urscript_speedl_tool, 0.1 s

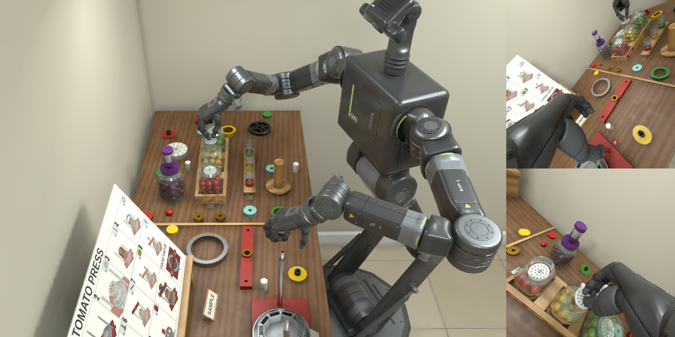R -141 1023 1444, 0 100 0, -99 0 -12, 0, tips 15 39 125, 23 54 125, 6 53 125, -10 41 62, -22 40 56. L 92 984 923, 0 100 1, 91 1 -42, 60, tips 15 -9 124, 24 -85 125, 6 -85 125, -10 -40 66, -21 -39 59. Base. Camera 1191, 0 63 78, 100 0 0

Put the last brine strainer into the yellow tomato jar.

speedl(in_tool([-0.002, -0.008, 0.000, 0.00, 0.00, 0.00]), a=5) # right
rq_move(255) # right
set_thumb([0.000, 0.000, 0.000]) # right
set_index([0.000, 0.000, 0.000]) # right
set_middle([0.000, 0.000, 0.000]) # right
set_ring([0.000, 0.000, 0.000]) # right
set_little([0.000, 0.000, 0.000]) # right
speedl(in_tool([0.000, 0.000, 0.000, 0.00, 0.00, 0.00]), a=5) # left
rq_move(95) # left
set_thumb([0.000, 0.000, 0.000]) # left
set_index([0.000, 0.000, 0.000]) # left
set_middle([0.000, 0.000, 0.000]) # left
set_ring([0.000, 0.000, 0.000]) # left
set_little([0.000, 0.000, 0.000]) # left
set_base([0.000, 0.000, 0.00])
